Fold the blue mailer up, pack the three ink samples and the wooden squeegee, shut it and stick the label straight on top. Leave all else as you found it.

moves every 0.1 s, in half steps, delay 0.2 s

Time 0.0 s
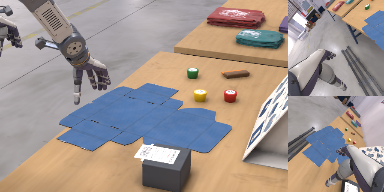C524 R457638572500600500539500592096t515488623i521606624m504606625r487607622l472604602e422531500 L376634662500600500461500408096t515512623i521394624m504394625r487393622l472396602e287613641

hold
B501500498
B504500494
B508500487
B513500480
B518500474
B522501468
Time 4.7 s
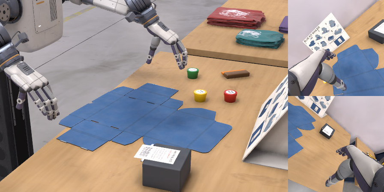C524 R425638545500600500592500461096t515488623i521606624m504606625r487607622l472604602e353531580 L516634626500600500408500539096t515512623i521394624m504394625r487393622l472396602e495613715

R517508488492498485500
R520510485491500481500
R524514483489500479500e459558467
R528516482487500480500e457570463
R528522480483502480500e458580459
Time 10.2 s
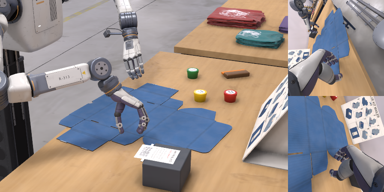C524 R488680590500595470597507521041t515519624i521575625m504575625r488576622l473578609e390633563 L488680713530595503514493599041t515481624i521425625m504425626r488424622l472422609e462605810

R503536508500498500500 L499534494
R506520515500496500500 L502522486500502500500
R507510523500494500500 L507510479i500499501
R509510523i501502501 L509508479
R506508515500496502500 L510508485i501492502
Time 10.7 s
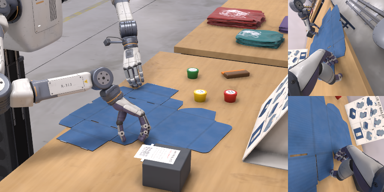C524 R489686593502595469597506524040t515519624i520573624m504575625r488576622l473578609e391636565 L488686710530595502515494599038t515481624i521432624m504425626r488424622l472422609e464610807

R489508511501492504500i502505502 L511508494502496500500i501489502
R469508508501486504500i502507502 L515506504502492500500i501487503
R444510507500480502500 L523508509502488500500i500486503
R428512507501474504500 L530508512502484500500i500486502
R420512509501470504500 L536510509502480500500i500488501
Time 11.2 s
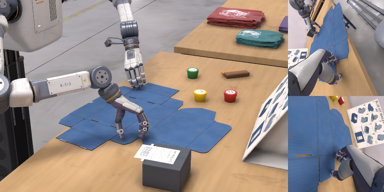C524 R485686595505595469594505533043t515519624i520579626m504575625r488576622l473578609e387635563 L491686709529596502511494599039t515481624i521428625m504425626r488424622l472422609e465611806

R423512510501470504500i503497500 L539512505502480500500i500489501
R423512512501470504500i503498500 L542512496504480499500e515510488
R425512514501470506500i503499500 L543512492504480499500
R427512514501470506500 L545512486504480499500
R429510515501470506500 L544512480504480499500
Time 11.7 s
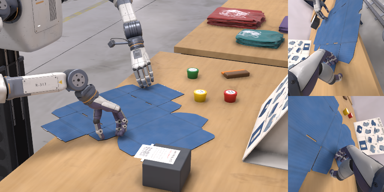C524 R467686598513595471584505555041t515519624i521575625m504575625r488576622l473578609e371626557 L498686709529596507495494600041t515481624i521425626m504425626r488424622l472422609e467612805

R431510515501472506500 L545512472504482499500
R433510515501472504500 L542512466504482499500
R435510515499472504500 L543512460504482499500
R440510516499474504500 L542512454502482500500i501488501
R444510520499474504500 L542512448502482500500
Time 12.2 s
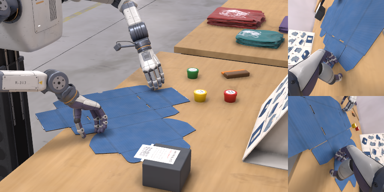C524 R451686601519595475568506573041t515519624i521575625m504575625r488576622l473578609e359616555 L508686702527595511480494598040t515481624i521426625m504425626r488424622l472422609e473618798

R446510521501474504500 L541512442504482501500
R448510521501482504500 L540512436504482501500i501487500
R449510523499490504500 L537512432504484501500
R453510526499492504500i502502500 L535512431502484500500
R458510532499490504500i502503500 L535510427502482500500i502487501
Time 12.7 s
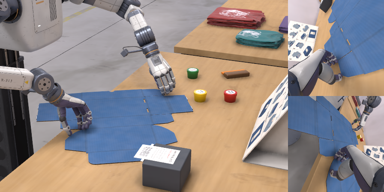C524 R438686607523595478555506583041t515519624i521574625m504575625r488576622l473578609e352609555 L517686688525596515467494594041t515481624i520426625m504425626r488424622l472422609e480627783

R468510534499488504500i502504501 L536510425502480500500e531526413
R481510537501484504500 L540512422502478502500
R493510537501482504500i502506501 L544512420502478502500i502490501
R501508536499482504500i502508501 L547512417504482501500i502491501
R509508537498482502500i502510502 L547512415504486501500
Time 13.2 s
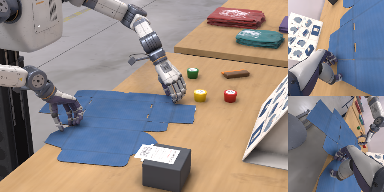C524 R432686615524595481546506589038t515519624i521569624m504575625r488576622l473578609e351610555 L526686669522596519451494587042t515481624i521423625m504425626r488424622l472422609e487634762

R515506536500482502500i502512502e534530499 L543512416502490502500i501491501
R519506538500482502500i501512502 L537512414502492500500i501491501
R521506540500484502500i501513502 L533512415502494500500i501492501
R522506542i500513501 L527514414502494500500
R524506543498496500500i500512501 L523512414502494502500
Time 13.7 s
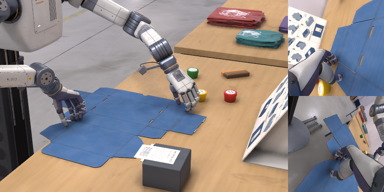C524 R435686626526595485531506595041t515519624i522574626m504575625r488576622l473578609e359617555 L537686646521595521443494582042t515481624i521424626m504425626r488424622l472422609e491635738

R526506543 L515512413
R526506541 L509512416502498502500i502492501
R523506535 L503514431
R516506528i500508500 L500512452i502493501
R506500517i500507500 L505506473
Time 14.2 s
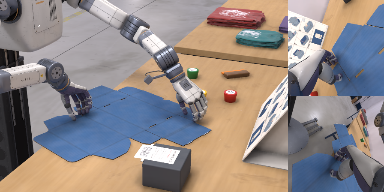C524 R439686636526595485530507595042t515519624i522577626m504575625r488576622l473578609e368628558 L540686629520595522441494580042t515481624i520424626m504425626r488424622l472422609e488632715

R501490510 L510492487502498502500i503493500
R512462496i499501500 L516456496502496502500i502494500e511470494
R524438485i499495500 L512422500500496500500i501498500e521460503
R531446476500506500500i500492499 L496432515500502500500i499505499
R536474467500512502500 L474468534500512500500i498507499
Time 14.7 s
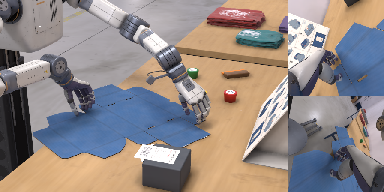C524 R442680637526595485530507595045t515519624i521582626m504575625r488576622l473578609e372628558 L542678625519595523440493579045t515481624i523418626m504425626r488424622l472422609e489627711

R555490446500524502500 L448490561500522500500
R577488425500534500500i500499500 L429492586500532500500
R591486409500542498500 L413490604500538502500
R596484403500544498500 L406488609500540502500e503506645
R598484402498544500500 L402488610500540502500e495494642
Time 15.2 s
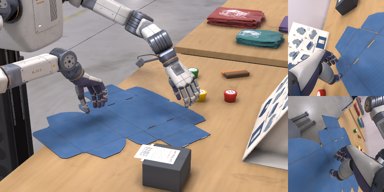C524 R457675622522596480550507586042t515519624i521575625m504575625r488576622l473578609e374624556 L528672641524595518457493590042t515481624i521424625m504425626r488424622l472422609e493630735

R598484404498544500500 L401490608500540502500
R603488426500544500500 L399494594502540502500
R611494451500542498500 L393496573502540502500
R619500488498540498500e606530536 L379500534500540502500
R629506517498538498500 L369508503500538502500
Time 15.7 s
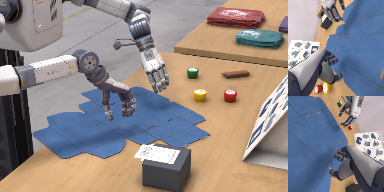C524 R482671601512596474579507561041t515519624i521575625m504575625r488576622l473578609e387626559 L503670665529595510490493599042t515481624i521424625m504425626r488424622l472422609e489628766

R634508537498536500500 L366512479500536502500
R635510545498536500500 L363512472502536502500
R635508547498536498500 L361510468500536502500
R633508547498536498500 L359512470500536502500e498534436
R629508545498536498500 L363512470500536502500
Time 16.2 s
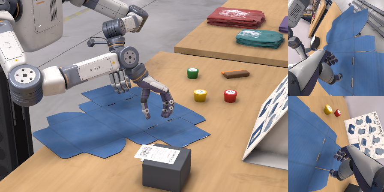C524 R515673608502596471594508533041t515519624i521575625m504575625r488576622l473578609e419632576 L470672661530595500522493597042t515481624i521424625m504425626r488424622l472422609e487635761

R621508542498534498500 L377510472500534500500
R593508534498526498500 L404508478500526500500
R561504522497516496500 L436504486500516500500
R530502510 L467502492500508502500
R511500505500502498500
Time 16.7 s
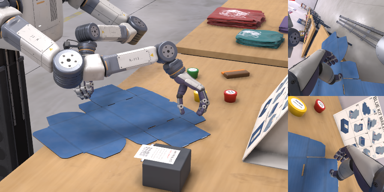C524 R541674617495595470599508508041t515519624i521575625m504575625r488576622l473578609e441628600 L443674655530595493545492589042t515481624i521424625m504425626r488424622l472422609e485642745

hold
L502500500
hold
R500512502 L502510500
R499530504500498500500 L504528499
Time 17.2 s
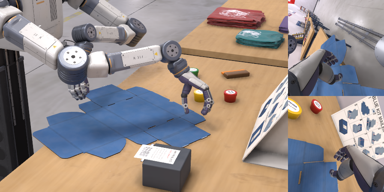C524 R542674617495595470600507507041t515519624i521575625m504575625r488576622l473578609e442628602 L441674654529596493546493588042t515481624i521424625m504425626r488424622l472422609e485643744

R499546506 L508544501
R499550508500498500500 L508550501
R499546508 L508548499
R497540504 L506538497
R488528502500498500500e491510493 L509526493
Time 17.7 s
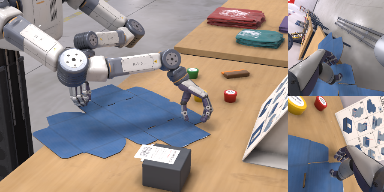C524 R542685619495595470599507508041t515519624i521575625m504575625r488576622l473578609e442631604 L443685654529596493546493588042t515481624i521424625m504425626r488424622l472422609e482646748

R480514501500494500500 L516514486
R472514500 L520506483
R477514497500496502500 L520508485
R482514488i501496500 L518506496t499499501
R485514476501502504500 L517506508
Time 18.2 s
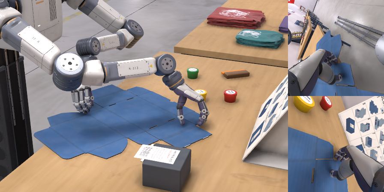C524 R538686620499595470599505511043t515519624i521579625m504575625r488576622l473578609e438634601 L445687651529596493546493588043t516483624i522426625m504425626r488424622l472422609e482646747

R484514456499506506500i501493500 L521506521
R480514438499508506500 L525506535t499500500m500502499
R470514429499508504500i500494500 L528506547t500501500i498503500
R462514426499510504500i500494500 L531506548m500505499
R456514429 L532506546i498503500m499506499
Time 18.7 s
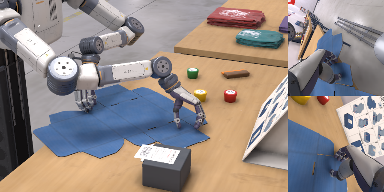C524 R534686610498595470600505508042t515519624i521577625m504575625r488576622l473578609e434635594 L448687657528596492547494588044t514481625i522423625m504421626r488424622l472422609e483643755

R453514434501508506500i500493500e459500451 L534508546m499508499
R447514438501506506500 L536508546t502500500m499509499
R442514441i500492500 L538508545
R438516444499504506500 L540508543502496498500t503501499m500511498
R435514448i500493499 L538510541t501500499i499500500m500504499e496468547
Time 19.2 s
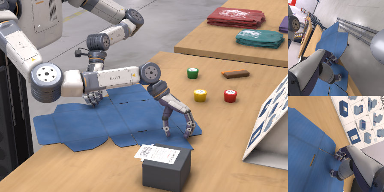C524 R523686595496596471600505503042t515519624i521575626m504575625r488576622l473578609e422636581 L453686668528596491548495588041t514481625i521425625m503425625r488424622l472422609e482637769

R431514449 L541512537i499505500m500498500e500466542
R431514449501504504500i500497499 L547512532t499500500i500508500m500496501
R431514449i501498500 L550512528i500509500
R429512453501504504500i501498500 L554512525i500509500m500498501
R428512457i501499500 L555514521i500509499
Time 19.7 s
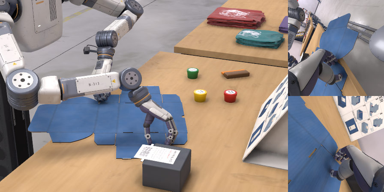C524 R505686582496595471600505500040t515519624i521573625m504575625r488576622l473578609e407636571 L462686677528596490547496588043t515482624i520422626m504426625r488424622l472422609e482629780

R426514459501504506500 L557514517i500508499
R435514464 L554514511
R446514471i501498500 L545512506
R465508478499502504500 L533508506
R483502482499504504500 L522500511i501503500
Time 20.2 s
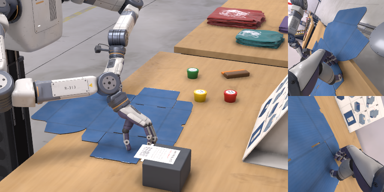C524 R491686574495596471600505498041t515519624i521574625m504575625r488576622l473578609e391634563 L472686679528596490547495588040t515482624i520427625m504425626r488424622l472422609e482623784

R498476482501506504500i500499500 L512474515
R504434483501506504500 L506432515i501501500
R505422489i499502500e512466486 L502422512i500497501
R501450496 L499452508i500495501
Ri500502500 Li500496500
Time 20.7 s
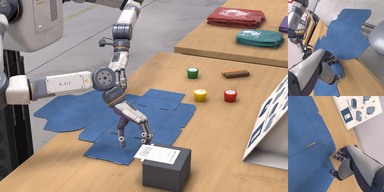C524 R490676570492595471600506495040t515519624i521573625m504575625r488576622l473578609e390629561 L475676683529595492546493588040t515482624i521429625m504425626r488424622l472422609e482617787

hold
hold
hold
hold
Rt500499501i499502501m500499500
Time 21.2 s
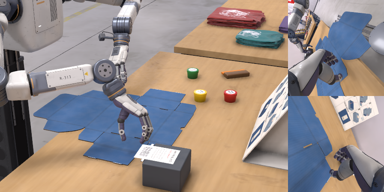C524 R490675570492595471600507495041t515519624i521575625m504575625r488576622l473578609e391628560 L475675683529595492546493588041t515482624i521425625m504425626r488424622l472422609e483616787

Rt500492502i499509502m500491497r500494498l500498500
Rt500482501i497519501m501478480r500480487l502484496
Rt500475499i495525498m502471461r502465464l505467482
Rt500477497i495520496m502480456r503472455l506464461
Ri497511497m501493472r502487464l504480456
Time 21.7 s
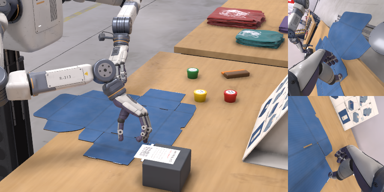C524 R490675570492595471600507495056t515502626i518595627m505551604r488552606l474559604e391628560 L475675683529595492546493588041t515482624i521425625m504425626r488424622l472422609e483616787

Rm500499489l501494473
Rm500500497
Rr500501495l500501496
R502500502t500515501i500484501l500501497 L498500500t500505501i500494500m500495500r500495500l500495500
R507500505500502502500t501517500i500482498 L492500499500500502500
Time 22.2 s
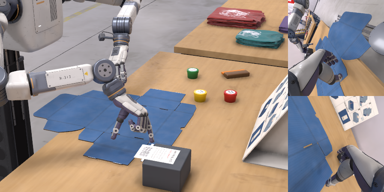C524 R490675570492595471600507495072t515488623i515606623m506544575r490540569l479538562e391628560 L475675683529595492546493588041t515482624i521425625m504425626r488424622l472422609e483616787

R514502512503504504500t500515497i500484494 L484502498501500504500i500496500
R523504523504506503500t500511490i501486483 L471502496503502506500
R535506534507506505500t501511484i501489486 L457504494503502510500
R544508543509508507500t501510486i500497492 L442504492504502514500
R553508549511510511500t500505492i500499498 L432504491504504516500
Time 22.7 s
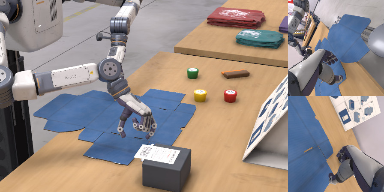C524 R494675575488596474599510491034t516512615i516577610m506544575r490540566l479539560e397630563 L469675682525597493547494588051t515486625i521420625m504420626r488419622l472417609e483618786

R557508553511512511500t499503499i500497499m500500499r500500499 L426504490504504518500
R560508555511514511500t500501499i500499499r500500499 L424506490504504518500
R558508557511514509500r499500500 L422506490502504518500
R558508557511512509500i500501500r500500501 L426506492502504518500e504524469
R558508557511512511500 L432510493504504516500
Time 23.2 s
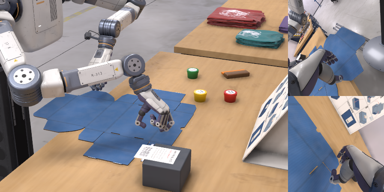C524 R508677588478596486596520482028t516518607i516576607m506544574r490540566l479539560e416632574 L450676680511599496551498586051t515486625i521420625m504420626r488419622l472417609e485625779

R558508555511512511500 L442516492504504514500
R557510553511512509500 L457522494501502510500
R553508549509510507500 L469524496501500508500
R544506543509508507500 L482524498
R532504532507508505500 L492522499
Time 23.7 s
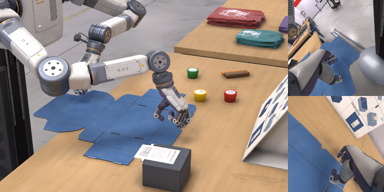C524 R522680602468595498592530475027t516518606i516576607m506544574r490540567l479539560e434630590 L437681678500600498553501585051t515486625i521420625m504420626r488419622l472417609e484631773

R521504521504506503500 L500518500
R514502512 L502512500
hold
R502502500500500500500
hold
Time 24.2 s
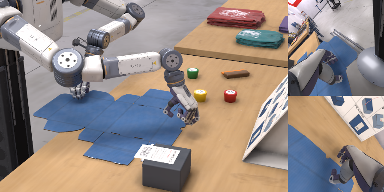C524 R527680608465594503590534473027t516518606i516576607m506544574r490540567l479539560e440628597 L436684678499600499553502585051t515486625i521420625m504420626r488419622l472417609e483633773

hold
R498520502 L500512500
R494540503e494512501 L498526500
R491544505 L498532500500502502500
R488530504 L498532502t501500499
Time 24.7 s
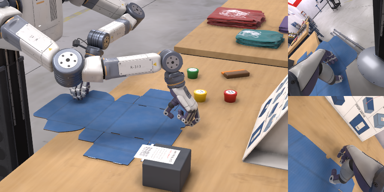C524 R526685608465594503590534473027t516518606i516576607m506544574r490540567l479539560e440629598 L436687678499600498553502585052t514487625i521420625m504420626r488419622l472417609e482634774

R483516506 L500522502
R475508509
R471504512
R473502512 L500500500
R483502506t500499500 L500484500
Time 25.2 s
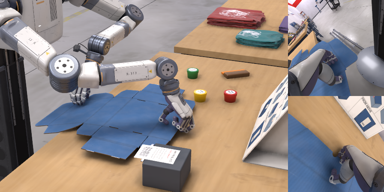C524 R522688610466594503590534473027t516518606i516576607m506544574r490540567l479539560e435633595 L436691678499600499553502585052t514487624i521420625m504420626r488419622l472417609e482635774

L504464497t502500501
Rm500499500 L518446483500498498500
L538442465500496498500t500500501
Ri500499500 L566460435497492496500t499500500
L591480413497490494500
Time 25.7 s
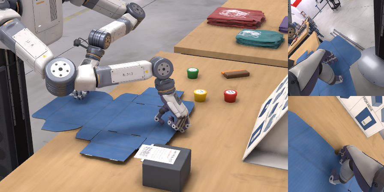C524 R519689611465594503590534473028t516517606i516577608m506543574r490540567l479539560e434634594 L439681675500600498552502585052t516487625i521420625m504420626r488419622l472417609e485632771

L606492399497488494500
Rm500500501 L611494396495488495500e528486426
L609494397495488493500e524486424
L606494401495488493500e518488423
Rm500501500 L599502406497488492500
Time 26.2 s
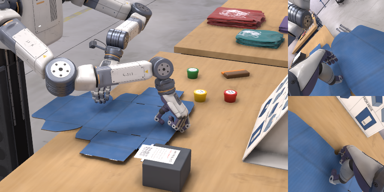C524 R519689611465594503590534473027t516517606i516576608m506543575r490540567l479539560e434634593 L465678651504600496544502590052t515487625i521420625m504420626r488419622l472417609e492628754

L586512418497490494500
Ri500500499 L555528446497494496500
L525538476
L506542497
L502540502
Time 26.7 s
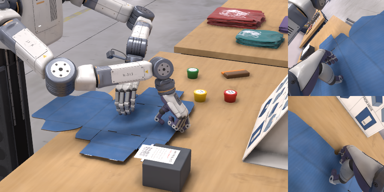C524 R519689611465594503590534473028t516517606i516576607m506544575r490540567l479539560e434634594 L483683634508600495538502593052t515487625i521420625m504420626r488419622l472417609e493629740

R500494500490498497500 L498540502
R502486500481494494500i500499500 L498540502t500499500
R500476500481490492500 L501542504
R498470498487488494500 Lt501496500
R492466499493484491500i500497499
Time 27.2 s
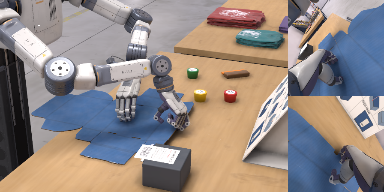C524 R519686611468595492592529473029t516517606i516578608m506544575r490540567l479539560e434634593 L482686634509599494538502593054t514490624i521421625m504420626r488419622l472417609e492631739

R484466502496482488500i500497498 Lt501494501i500498501
R476470501504480485500
R470474500510480483500i501496498 Lt501493501
R463482493514480482500 Lt501493501
R454488486516480484500e426506441 Lt501492501
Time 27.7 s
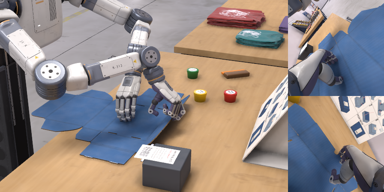C524 R514679611481597488598518488029t516517606i516578608m506544575r490540567l479539560e425635584 L483686634509599494538502593054t514490624i521421625m504420626r488419622l472417609e492631739

R447494481516478486500i500495498
R443502479516476486500 Lt502492500i500498500
R443510479514476486500
R445516479510478487500 Lt502491500
R447524479509480489500i501495499
